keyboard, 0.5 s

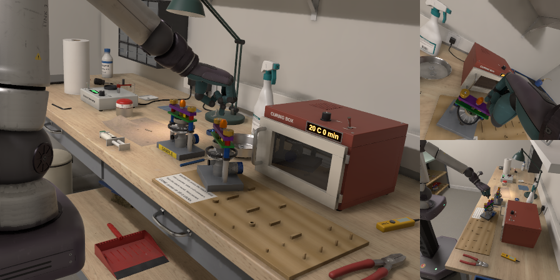R 45 260 1032, 25 96 12, 94 -27 21, 0, tips 21 44 81, 17 48 124, 6 44 74, -10 40 67, -22 39 60. Base. Camera 456, 2 31 95, 100 -7 0

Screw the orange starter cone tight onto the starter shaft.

> a2 f2 s3 i1 l3
